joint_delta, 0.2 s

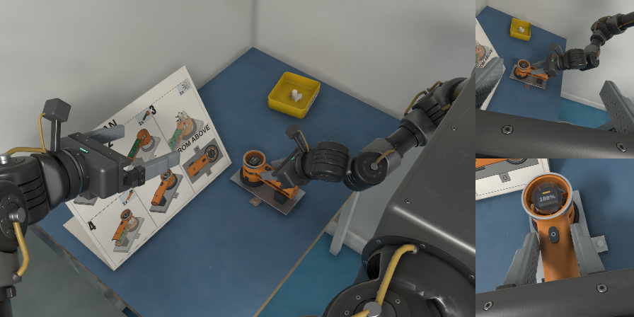R joints 19 33 -78 110 52 -65 -148, 472 -196 81, 71 -2 -70, -4 -100 0, 36. L joints 64 49 -42 107 -65 33 -107, 494 155 480, -7 -92 -38, -99 0 17, 110. Torso joints 897. Camera 94 457 1030, 38 -51 -77, -80 -60 0

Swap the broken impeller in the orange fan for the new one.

R497500504492485507513464
